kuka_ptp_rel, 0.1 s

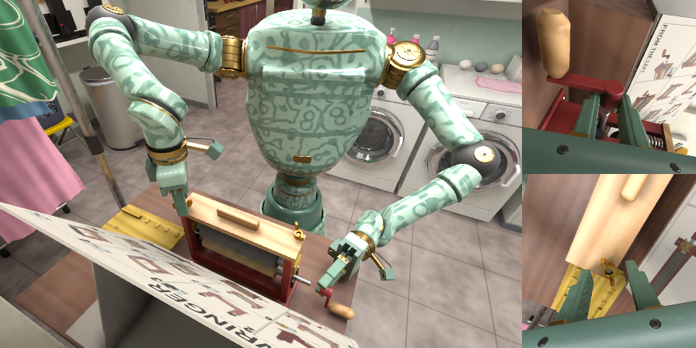R joints 129 45 -127 100 136 -89 141, 490 -268 210, -1 0 -100, 94 35 -1, 40. L joints 68 35 -105 93 -55 -43 58, 572 42 78, 76 -64 -5, 5 -2 100, 22. Torso joints 337. Base. Camera 868 -64 619, -77 -8 -64, -11 99 1

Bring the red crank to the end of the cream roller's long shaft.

R: PTP_REL {A1 -0.04, A2 -0.04, A3 0.00, A4 -0.08, A5 0.02, A6 0.01, A7 -0.05}
L: PTP_REL {A1 0.00, A2 -0.03, A3 0.00, A4 -0.07, A5 -0.04, A6 0.03, A7 0.06}
L: GRIP(0.0)
